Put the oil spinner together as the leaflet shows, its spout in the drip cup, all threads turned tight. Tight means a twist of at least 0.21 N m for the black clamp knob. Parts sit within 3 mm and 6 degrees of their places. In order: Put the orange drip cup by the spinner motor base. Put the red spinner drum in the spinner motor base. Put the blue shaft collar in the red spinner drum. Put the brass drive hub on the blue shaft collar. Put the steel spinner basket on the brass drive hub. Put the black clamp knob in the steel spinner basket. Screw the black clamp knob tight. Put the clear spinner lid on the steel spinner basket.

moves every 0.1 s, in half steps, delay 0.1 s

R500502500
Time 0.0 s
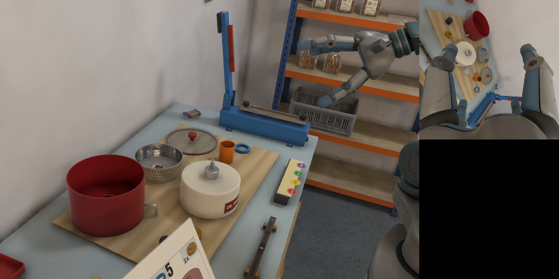C529 R570570463420556524505467594160t500407658i593500658m500593658r407500658e659561403

B505500506
B517500521
B531501540
B539502552
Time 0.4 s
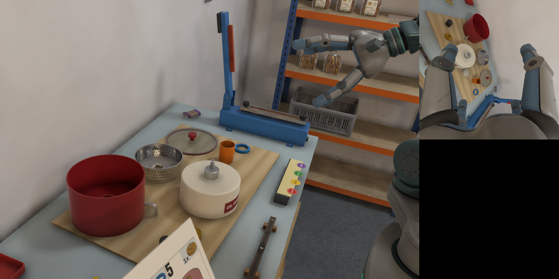C529 R564569463419555521502467594160t500407658i593500658m500593658r407500658e657561404

R496504499 B539502552
R500502497 B532501539
B518501521
hold
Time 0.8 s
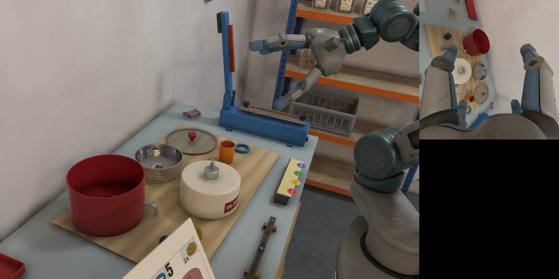C529 R540570457418556509488467594160t500407658i593500658m500593658r407500658e641561413

R508500500
hold
hold
hold
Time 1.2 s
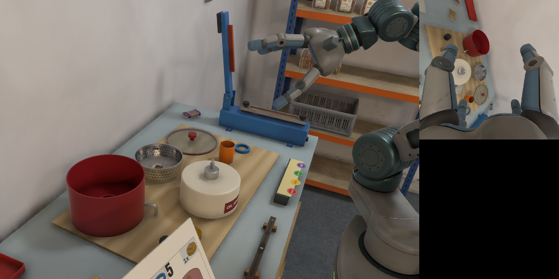C529 R540570457417556509488467594160t500407658i593500658m500593658r407500658e640561414

hold
hold
R498506504t500501500i499500500m500499500r501500500
R498524518507496499500t500512500i488500500m500488500r512500500
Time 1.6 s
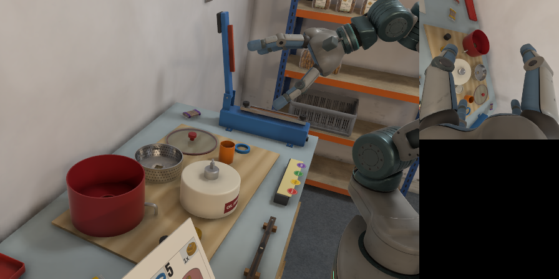C529 R540570457417556509488467594160t500407658i593500658m500593658r407500658e639561414

R493544536517492495500
R489558548532482490500t500511499i489500499m500489499r511500499
R488564552546474485500t500511499i490500499m500490499r510500499
R490564552552470483500t500512500i489500500m500489500r511500500
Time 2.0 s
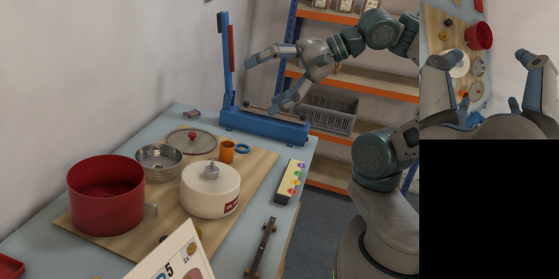C529 R539579465419558511478453585140t500421657i580500658m500580658r420500658e636560413

R491562549553468481500t500513500i488500500m500488500r512500500
R490560552552466480500t500513500i488500500m500488500r512500500
R490560552552466480500t500512500i488500500m500488500r512500500
R489560550552466480500t500512500i488500500m500488500r512500500
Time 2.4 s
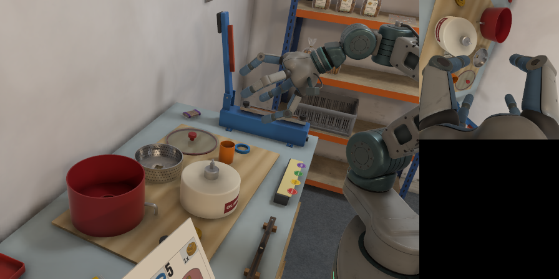C529 R537592476424563515453431554110t500437657i566500658m500566658r434500658e628558414

R491560549552464480500t500511500i488500500m500488500r512500500
R489560550551464478500t500505500i489500500m500489500r511500500
R490562552549464477500t500504500i495500500m500495500r505500500
R491560549549464477500t500501500i499500500m500499500r501500500
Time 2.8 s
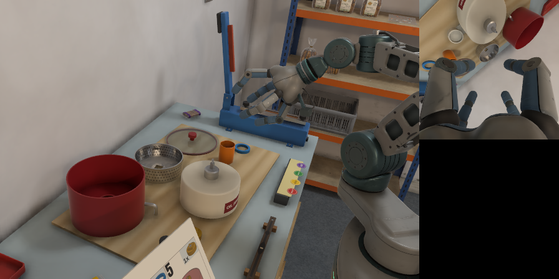C529 R535604487429568519433427512085t500448657i553500658m500553658r447500658e622554419

R491560549548462478500t500507499i492500499m500492499r508500499
R489560550546462477500t500501500i499500500m500499500r501500500
R489560550547462474500t500506499i490500498m500490498r510500498
R489560550547460474500t500498500i501500500m500501500r499500500
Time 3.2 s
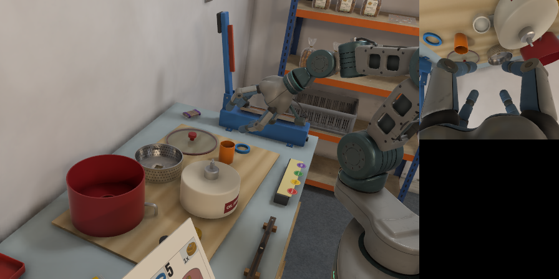C529 R533617498435572524425442469077t500452657i549500657m500549657r451500657e616549428

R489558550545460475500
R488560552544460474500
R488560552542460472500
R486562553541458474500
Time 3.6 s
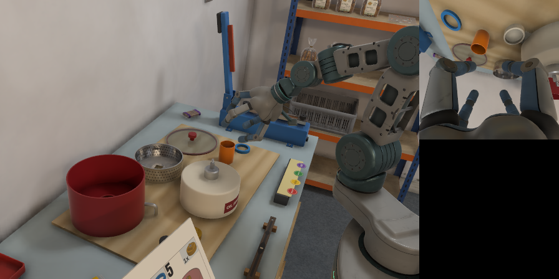C529 R531629508441576528431471433079t500451657i549500657m500549657r451500657e609545440

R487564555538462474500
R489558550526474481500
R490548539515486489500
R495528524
